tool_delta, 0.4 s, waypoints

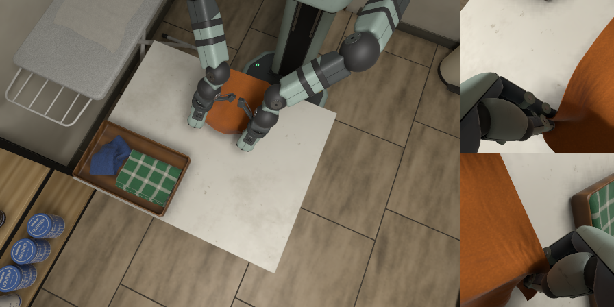R -122 1029 416, -22 87 43, -29 36 -88, 0, tips 8 37 104, 20 37 104, 1 43 106, -8 36 47. L 44 1029 339, 5 92 39, 51 -36 78, 0, tips 13 -38 105, 23 -41 105, 3 -40 104, -8 -36 47. Base. Camera 1065, -1 96 27, 100 1 0

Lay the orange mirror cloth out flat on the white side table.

R500528510496505501501t508520492i496493497m503489494r500499501 L495471508505500501500t502479490i494510495m501507496r500500500 B500500500
